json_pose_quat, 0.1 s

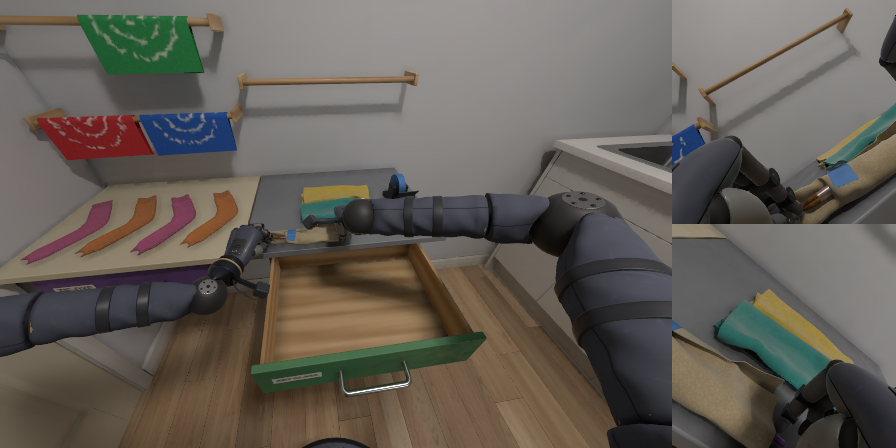R 630 -16 819, 20 3 -98, 97 13 21, 3, tips 15 34 124, 16 60 126, 6 43 74, -10 40 66, -22 39 60. L 597 189 829, 74 -19 -64, -63 10 -77, 0, tips 14 -42 124, 21 -49 125, 3 -52 126, -12 -48 121, -28 -49 109. Base. Head 0 39. Camera 136 0 1257, 78 0 -63, 0 -100 0
{"right": {"position": [0.630, -0.016, 0.819], "rotation": [0.069, 0.654, 0.749, 0.078], "gripper": 0.003, "thumb": [0.015, 0.034, 0.124], "index": [0.016, 0.060, 0.126], "middle": [0.006, 0.043, 0.074], "ring": [-0.010, 0.040, 0.066], "little": [-0.022, 0.039, 0.060]}, "left": {"position": [0.597, 0.189, 0.829], "rotation": [0.250, -0.575, 0.699, -0.344], "gripper": 0.000, "thumb": [0.014, -0.042, 0.124], "index": [0.021, -0.049, 0.125], "middle": [0.003, -0.052, 0.126], "ring": [-0.012, -0.048, 0.121], "little": [-0.028, -0.049, 0.109]}, "base": [0.000, 0.000, 0.000], "head": [-0.001, 0.681]}

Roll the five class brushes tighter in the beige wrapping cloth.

{"right": {"thumb": [0.015, 0.033, 0.124], "middle": [0.007, 0.043, 0.074], "ring": [-0.010, 0.041, 0.066], "little": [-0.021, 0.038, 0.060]}, "left": {"thumb": [0.016, -0.050, 0.122], "index": [0.020, -0.045, 0.124], "middle": [0.004, -0.049, 0.124], "ring": [-0.012, -0.048, 0.122]}}
